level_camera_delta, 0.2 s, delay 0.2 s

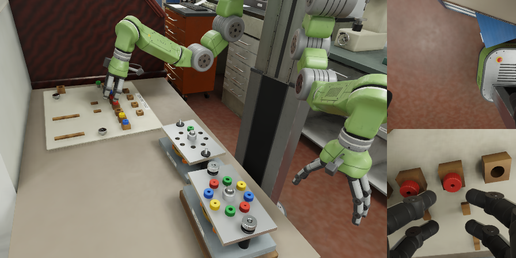R -287 453 928, -33 94 -9, 28 0 -96, 29, tips 18 -22 146, 18 23 147, -18 23 146, -18 -22 147. L 350 447 449, 0 100 0, -64 0 77, 126, tips 18 74 147, 18 -74 147, -18 -74 147, -18 74 147. Base. Camera 520, 4 53 84, 100 -7 0

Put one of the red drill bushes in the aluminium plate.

R500518500500500500493t500504500i500495500m500496500r500506500 L500500500 B500500500
